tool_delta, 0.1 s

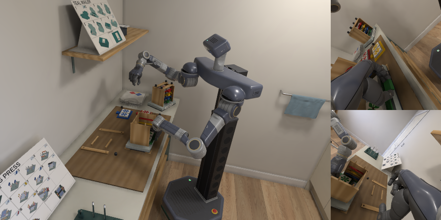R -142 667 1535, -7 97 -25, -29 -26 -92, 32, tips 16 15 109, 15 80 109, 6 44 74, -10 40 66, -22 39 59. L 29 954 1339, -19 98 8, -20 5 -98, 25, tips 16 -25 124, 24 -65 126, 7 -65 126, -10 -43 55, -22 -42 51. Base. Camera 1024, 5 48 88, 100 -9 0

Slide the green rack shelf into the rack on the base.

R500500500500500500501t500499500i500500500m500500500r500500500l500500500 L500499499500500500502t500502500i500497500m500498500r500500500l500500500 B500500500
